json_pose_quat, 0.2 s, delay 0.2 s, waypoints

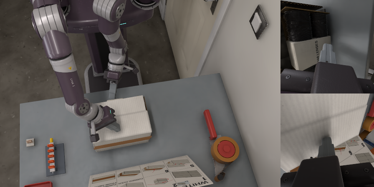R 551 -15 162, 16 50 -85, -13 87 48, 0. L 368 -14 62, 67 -26 -70, -66 24 -72, 0. Base. Camera 895 3 1205, -41 9 -91, 18 98 1
{"right": {"position": [0.551, -0.015, 0.162], "rotation": [0.096, -0.040, 0.961, 0.256], "gripper": 0.000}, "left": {"position": [0.368, -0.014, 0.062], "rotation": [0.217, -0.527, 0.756, -0.322], "gripper": 0.000}, "base": [0.000, 0.000, 0.000]}

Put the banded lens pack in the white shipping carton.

{"right": {"position": [0.549, -0.016, 0.159], "rotation": [0.095, -0.041, 0.962, 0.252]}, "left": {"position": [0.371, -0.016, 0.063], "rotation": [0.222, -0.542, 0.747, -0.314]}}
